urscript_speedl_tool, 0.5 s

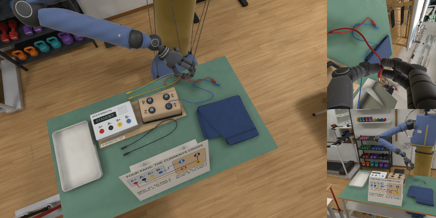R 120 854 457, 72 57 -39, 58 -81 -11, 1, tips 0 -14 157, 15 8 160, -15 12 160. Base. Camera 1047, -3 95 30, 100 3 0

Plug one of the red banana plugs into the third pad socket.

speedl(in_tool([-0.079, -0.028, -0.043, -0.41, 0.06, 1.17]), a=5)
rq_move(255)
set_thumb([0.000, 0.000, 0.000])
set_index([0.000, 0.000, 0.000])
set_middle([0.000, 0.000, 0.000])
set_base([0.000, 0.000, 0.000])
